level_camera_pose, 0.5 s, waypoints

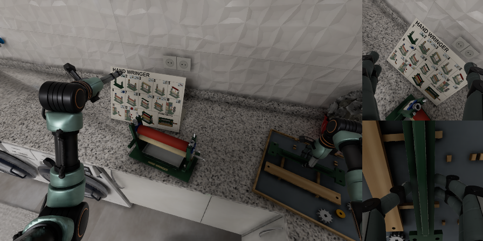R 556 690 359, 0 100 0, 51 0 86, 30, tips 0 -23 144, 12 23 146, -12 24 146. L -288 372 501, -7 49 87, 87 -40 29, 126, tips 0 75 145, 12 -74 147, -12 -74 147. Base. Head 0 49. Camera 757, 0 75 66, 100 0 0
R639672340500600500551500586030t500500500i500500500m500500500 L428593375493549587587460529126t500500500i500500500m500500500 B500500500 E500500

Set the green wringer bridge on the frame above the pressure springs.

R600666362491600497558507581015t500525489i500480493m500480493 E499500
